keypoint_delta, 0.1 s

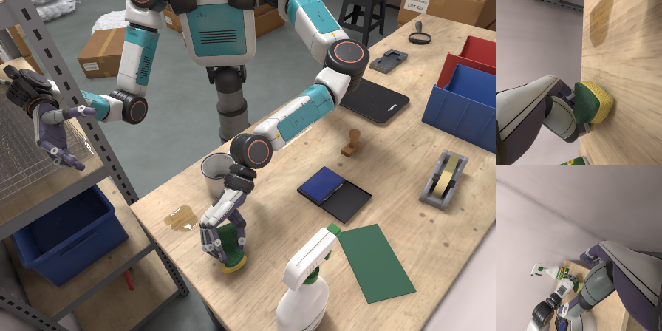R -379 411 493, 97 1 -23, -21 41 -89, 93, tips 15 -10 122, 21 103 119, 4 105 123, -13 105 119, -28 101 98. L -92 613 327, 22 74 -64, 94 0 33, 27, tips 15 -23 122, 21 -65 123, 4 -64 123, -13 -60 119, -28 -61 108. Camera 647, -6 73 68, 100 8 0

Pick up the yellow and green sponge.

R500500500 L470476510502499504527499506t501492498i500506499m501505499r500503500l501503500
